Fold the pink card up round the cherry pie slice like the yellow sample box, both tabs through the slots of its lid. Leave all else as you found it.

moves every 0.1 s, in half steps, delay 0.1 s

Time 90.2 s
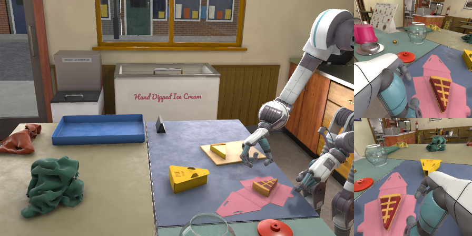C521 R592667549514581443403499475032t524522637i524594638m509554593e655652690 L621667513448581526545501589032t523478636i524405638m509446592e777630516

L502498499
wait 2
Rt500501499i500500499 Lt501499499i500500499
R500504500497500499500t501504497i501497497 L498504501t501496497i501504497
R502510499t500503499i500498500 L497510503503502501500t500497500i500503500
R501520497495500498500t501510497i501491498m500500497 L493520505505502507500t501490498i501510498m500500498
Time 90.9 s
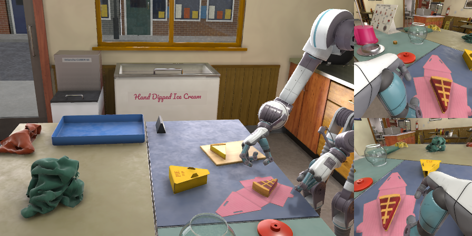C521 R592667549514581444403499475030t524523635i524593637m509554593e655652690 L621667513448582525545501589030t524477635i524407637m509446592e777630516

R501526493490502498500t500501499i500498499m500500501 L491528504507502510500t500499499i500501499m500500501
R502534495487502495500t500500501i500499499m500500501 L490536507507502510500t500499500i500501499m499500500e505514517
R503536492485500496500t500497500i500502499 L488534507507502512500t500502499i500497499m500500501e504516518
R501534493486500497500 L488534507507500512500e503516521
R502532495488502499500t500500499 L490530507507500510500e503516521
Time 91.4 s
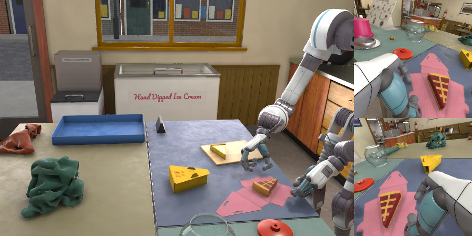C521 R592674547516576437403500476024t524527634i525589636m509554593e659654691 L618674515443576531547500588024t524473634i525411636m508446592e778633519

R500520496490502498500 L491520504504500509500
R501516497 L496518502502500505500
R500510500497500499500 L498510501
R500508500 L498506501
R500510500 L501510502
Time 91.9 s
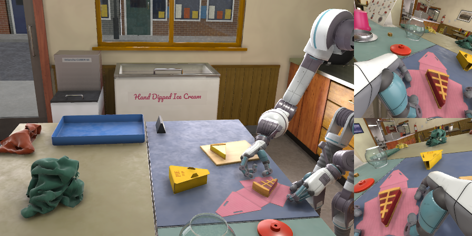C521 R593679546517571432403500476024t524527633i525589635m509554593e662655692 L616679516438571533547500588025t524473633i525410635m509446593e778636523

R502508499 L501510502
R500506500 L500508500
R500508500 L499506498
Rt499499500
hold
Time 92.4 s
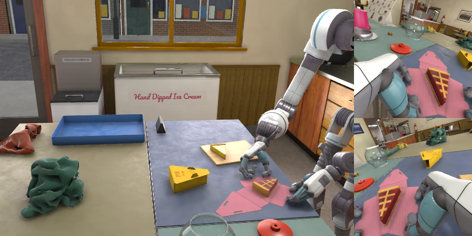C521 R593680546517571431403500476024t525527633i525589635m509554593e663655692 L616681516438571533547500588025t525473633i525410635m509446593e778636524

Lt499501501
Li499500501
Lm500500501
R499504498500502500500t498499501 L497506499500502500500
R499506498t499501501i500499501 Lt499499500i500501500
R499506498500502500500t499504501i500496501 L499508498500502500500t499495500i500505500
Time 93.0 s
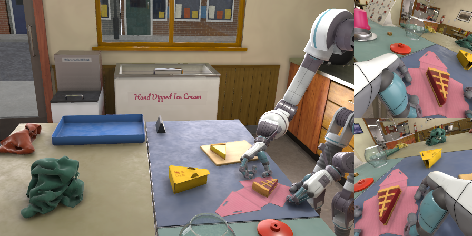C521 R593681546517571431403500477024t524527633i525589635m509554593e663655692 L616681516438571534548500588025t525474633i525411635m509446593e778636524

Ri500495500
Rt499504500i500495500 L497506499i500505500
Rt499503500i500495500 Lt499497500i501504500
Rt499503500i501495500 Li501504500
Rt499503500i501495500 Lt498497500i500504500
